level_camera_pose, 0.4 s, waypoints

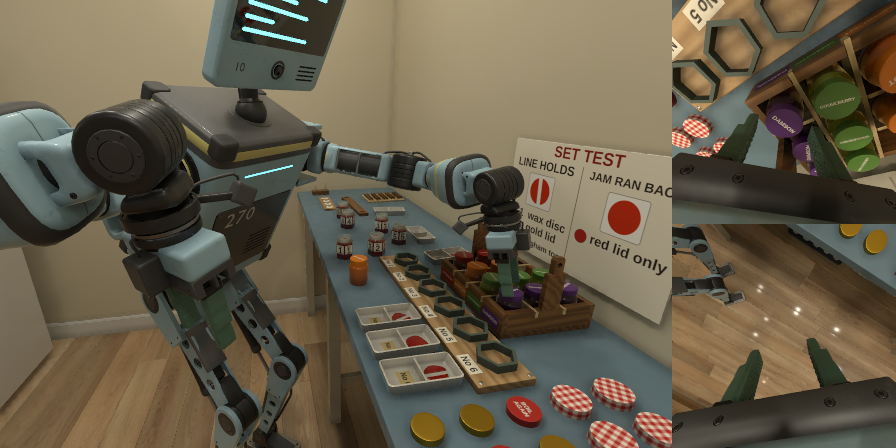R -150 236 342, 11 98 16, 81 0 -58, 55. L 362 356 655, 20 97 -14, 57 0 82, 62. Base. Camera 460, 0 32 95, 100 1 0
R463559335511598516581500442055 L590589414520597486557500582062 B500500500

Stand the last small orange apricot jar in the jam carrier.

R462559336 L576579424508600496549500587068
